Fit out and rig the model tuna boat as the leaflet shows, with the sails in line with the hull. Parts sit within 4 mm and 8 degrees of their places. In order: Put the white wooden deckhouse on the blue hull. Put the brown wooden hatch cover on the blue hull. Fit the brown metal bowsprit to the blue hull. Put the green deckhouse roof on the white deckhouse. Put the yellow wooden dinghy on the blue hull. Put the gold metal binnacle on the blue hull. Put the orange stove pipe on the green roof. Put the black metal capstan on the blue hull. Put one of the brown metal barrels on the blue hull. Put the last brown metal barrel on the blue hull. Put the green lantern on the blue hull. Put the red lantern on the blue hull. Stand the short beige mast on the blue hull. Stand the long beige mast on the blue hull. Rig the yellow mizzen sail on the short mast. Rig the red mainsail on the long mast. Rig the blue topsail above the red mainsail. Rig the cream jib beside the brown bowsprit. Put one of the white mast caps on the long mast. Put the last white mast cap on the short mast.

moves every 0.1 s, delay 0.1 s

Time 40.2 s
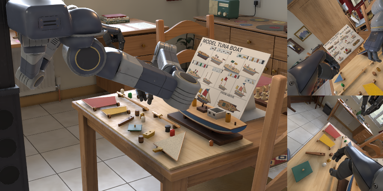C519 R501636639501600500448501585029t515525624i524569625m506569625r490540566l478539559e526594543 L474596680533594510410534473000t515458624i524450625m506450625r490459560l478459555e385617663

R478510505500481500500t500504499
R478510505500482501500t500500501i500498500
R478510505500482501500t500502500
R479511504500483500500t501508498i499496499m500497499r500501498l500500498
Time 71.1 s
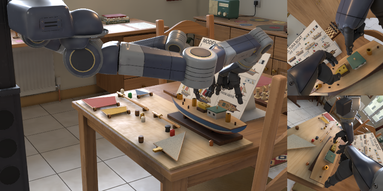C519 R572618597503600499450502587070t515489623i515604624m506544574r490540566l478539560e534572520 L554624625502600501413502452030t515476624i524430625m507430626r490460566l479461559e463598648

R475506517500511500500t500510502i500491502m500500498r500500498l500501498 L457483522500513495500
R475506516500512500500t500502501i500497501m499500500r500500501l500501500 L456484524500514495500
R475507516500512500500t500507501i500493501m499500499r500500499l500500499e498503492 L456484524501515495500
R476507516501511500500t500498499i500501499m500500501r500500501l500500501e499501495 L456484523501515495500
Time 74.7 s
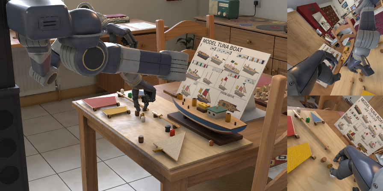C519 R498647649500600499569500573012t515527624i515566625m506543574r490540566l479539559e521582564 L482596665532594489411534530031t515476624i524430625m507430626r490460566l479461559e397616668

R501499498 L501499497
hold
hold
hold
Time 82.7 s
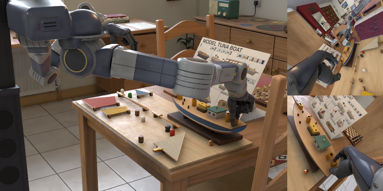C519 R578637588500600500547500588012t516527624i516566625m507544568r490541560l478539555e529572497 L483596665532594489411534530031t515476624i524430625m507430626r490460566l479461559e397616668

Rm500500502l500500502
Rm500500502r500500502l500500502
Rm500500502r500500502
Rm500500502
Rm500500502r500500502
R499498499m500500502
R499492499m499500502r500499501e501492501
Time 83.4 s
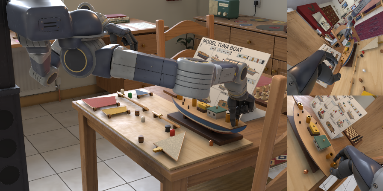C519 R578637588500600500547500588013t515527624i515567625m507543572r490541564l479539560e529572497 L483596665532594489411534530031t515476624i524430625m507430626r490460566l479461559e397616668

R499484500r500499501
R499478500500500499500
R496477499500499498500
R487482498498496493500
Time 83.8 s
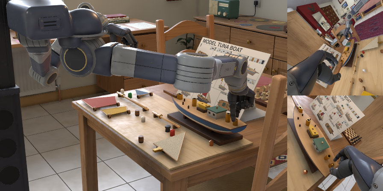C519 R578631588500600500547500588013t515527624i515567625m506543574r490540566l479539560e529567497 L483596665532594489411534530031t515476624i524430625m507430626r490460566l479461559e397615668

R477490498497494488500
R472497498497492485500e495482490
R471501498496491485500
R473505497496491485500
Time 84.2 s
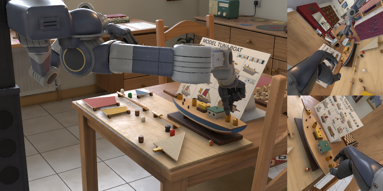C519 R570626587516599497539496592013t515527624i515567625m506543574r490540566l479539560e527560492 L483596665532594489411534530031t515476624i524430625m507430626r490460566l479461559e397615668

R474510497496491484500
R477515497496491484500
R479518498496490484500
R481520498496490484500
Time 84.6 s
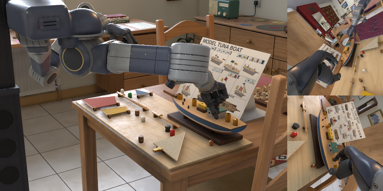C519 R560630586540592495525494597013t515527624i515567625m506543574r490540566l479539560e526562489 L483596665532594489411534530031t515476624i524430625m507430626r490460566l479461559e397615668

R481521498497491484500
R482523497496491484500
R482523497496491483500
R483523498496491483500
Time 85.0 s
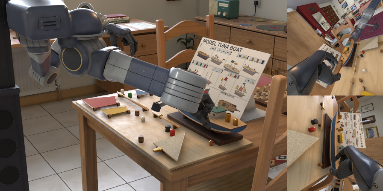C519 R553639585561580497510496599013t515527624i515567625m506543574r490540566l479539560e522578485 L483596665532594489411534530031t515476624i524430625m507430626r490460566l479461559e397615668

R486522498497492485500
R496519499498494490500
R505516499499497495500e497508501
R506509499e501501502
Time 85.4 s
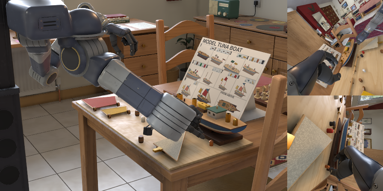C519 R549648585576565502498499600013t515527624i515567625m506543574r490540566l479539560e515592483 L483596665532594489411534530031t515476624i524430625m507430626r490460566l479461559e397615668

Re501500501
hold
R499499500
R500500500
R504503499
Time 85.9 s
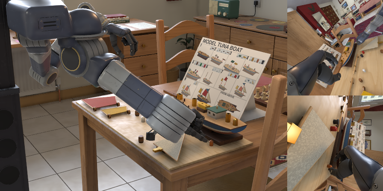C519 R550651585577564502497500600013t515527624i515567625m506543574r490540566l479539560e515593483 L483596665532594489411534530031t515476624i524430625m507430626r490460566l479461559e397615668

R508505499t500501500i500499500
R509507499t500505499i500495499m500500499r500500499l500500499
R508507500t500502500i500498500m500500501r499500500l500499500
R509507500t500503499i500496499m500501500l500500499
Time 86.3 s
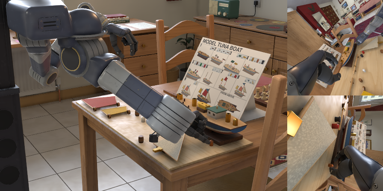C519 R553653585577564502497500600011t515529624i515566625m506543574r490540566l479539559e515593484 L483596665532594489411534530031t515476624i524430625m507430626r490460566l479461559e397615668

R508507500t500498500i500501500m500501501r500500501l500500501
R504504499t500503499i500497499m500500499r500500499l500500499
R501501499t500504499i500496499m500500497r500500497l501500498
Rr500500497
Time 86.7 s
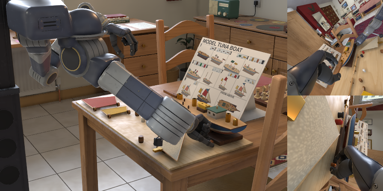C519 R556656585577564502497500600008t515530624i515564625m506544574r490540566l478539559e515595485 L483596665532594489411534530031t515476624i524430625m507430626r490460566l479461559e397615668

Rt500499501i500501501m500500502r500500502l500500501
Rt500500501i500500501l500500502
Rt500501501i500499501
Rt500503501i500497501
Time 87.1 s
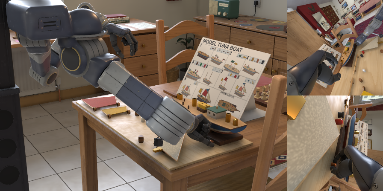C519 R557656585577564502497500600005t515532624i516562625m506543574r490540566l479539559e515595485 L483596665532594489411534530031t515476624i524430625m507430626r490460566l479461559e397615668

Rt500503500i500496500
Rt500504500i501494500
Rt500502499i501496499
Rt500506498i501493497m500500498r500500498l500500498
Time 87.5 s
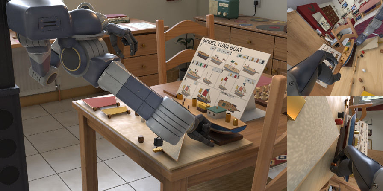C519 R556656585577564502497500600002t515534625i516559626m506543574r490540566l479539559e515595485 L483596665532594489411534530031t515476624i524430625m507430626r490460566l479461559e397615668

Rm500500497r500500497
Rt501508498i501494498m500500497r500500497l501500497
Rm500500497r500500497
Rm500500497r500500497l501501498
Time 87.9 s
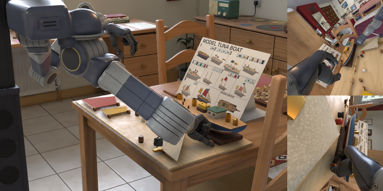C519 R557656585577564502497500600001t515534624i516558625m506544572r490540564l479539557e515595485 L483596665532594489411534530031t515476624i524430625m507430626r490460566l479461559e397615668

hold
R499497499t501506498m500500497r500501498l500501498
R499489500
R499479501500501500500
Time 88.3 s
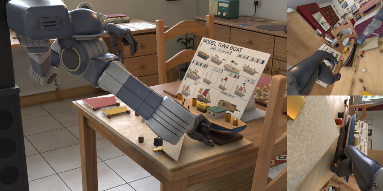C519 R556655585577564502497500600001t515535624i516558626m506544569r490540561l479540555e515594485 L483596665532594489411534530031t515476624i524430625m507430626r490460566l479461559e397615668

R495469503499504500500m500500499r500501499l500500499
R490463505499508500500
R486458508500512500500
R486455510500514499500
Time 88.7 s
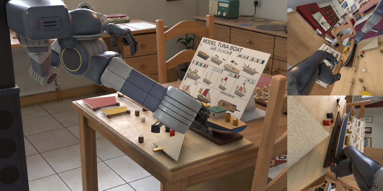C519 R555643586576564497504500600001t515535624i516558626m506544567r490541559l478540554e520588486 L483596665532594489411534530031t515476624i524430625m507430626r490460566l479461559e397615668

R493458516500515499500e520496540
R502465524500516500500e522496552
R514477532500517500500e519499559
R522488537500516500500e513500560
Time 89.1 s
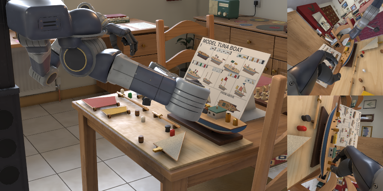C519 R552626593574564481525500597001t515535624i516558626m506544567r490542559l478540553e528586502 L483596665532594489411534530031t515476624i524430625m507430626r490460566l479461559e397615668

R525495536500514500500
R524500531500511499500
R516506519500507499500
R507511507
